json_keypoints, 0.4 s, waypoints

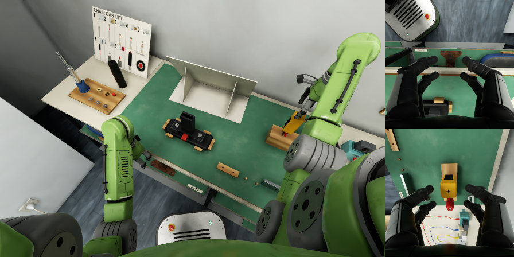R 451 -466 270, 0 0 -100, 83 -55 0, 60, tips 18 -38 147, 18 38 147, -18 38 147, -18 -38 146. L 402 197 78, 0 0 -100, 55 83 0, 46, tips 18 31 147, 18 -31 147, -18 -31 147, -18 31 146. Base. Camera 99 -8 818, 50 -5 -86, -10 -99 0
{"right": {"points": [450.8, -466.0, 390.4, 417.1, -443.5, 270.5, 484.2, -487.8, 270.3], "thumb": [18.4, -38.4, 146.8], "index": [18.4, 38.0, 146.7], "middle": [-18.4, 37.7, 146.6], "ring": [-18.4, -37.7, 146.4]}, "left": {"points": [402.2, 196.4, 198.2, 420.3, 223.9, 78.3, 384.0, 169.1, 78.2], "thumb": [18.5, 30.9, 146.6], "index": [18.4, -30.9, 146.7], "middle": [-18.4, -30.7, 146.7], "ring": [-18.4, 30.7, 146.4]}, "base": [0.0, 0.0, 0.000]}

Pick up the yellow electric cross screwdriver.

{"right": {"points": [449.2, -463.4, 366.7, 415.7, -440.6, 246.9, 482.3, -485.3, 246.6], "thumb": [18.4, -39.2, 146.9], "index": [18.4, 38.3, 146.8], "middle": [-18.4, 38.2, 146.8], "ring": [-18.4, -37.8, 146.6]}, "left": {"points": [402.3, 196.7, 198.2, 420.4, 224.1, 78.2, 384.0, 169.2, 78.2], "thumb": [18.5, 30.5, 146.5], "index": [18.4, -31.7, 146.6], "middle": [-18.4, -31.5, 146.6], "ring": [-18.4, 31.4, 146.3]}, "base": [0.1, 0.1, 0.000]}
